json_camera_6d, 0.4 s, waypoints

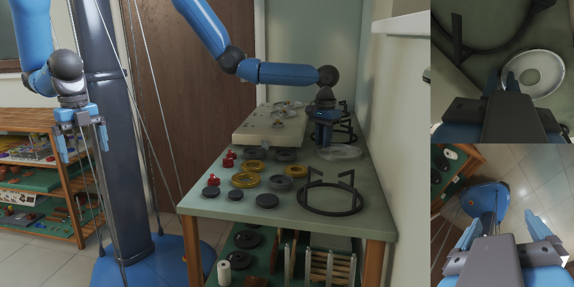R -342 22 799, 7 94 32, -73 27 -63, 94. L 372 -4 1047, 6 94 33, 49 26 -83, 22. Base. Camera 384, -7 -94 -32
{"right": {"position": [-0.342, 0.022, 0.799], "rotation": [0.678, 0.193, -0.709, -0.732, 0.268, -0.627], "gripper": 0.094}, "left": {"position": [0.372, -0.004, 1.047], "rotation": [0.871, -0.213, 0.443, 0.488, 0.257, -0.834], "gripper": 0.022}, "base": [0.000, 0.000, 0.000]}

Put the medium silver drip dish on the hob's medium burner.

{"right": {"position": [-0.342, 0.022, 0.799], "rotation": [0.678, 0.193, -0.709, -0.731, 0.268, -0.627], "gripper": 0.094}, "left": {"position": [0.373, 0.004, 1.049], "rotation": [0.871, -0.210, 0.444, 0.486, 0.245, -0.839], "gripper": 0.000}, "base": [0.000, 0.000, 0.000]}
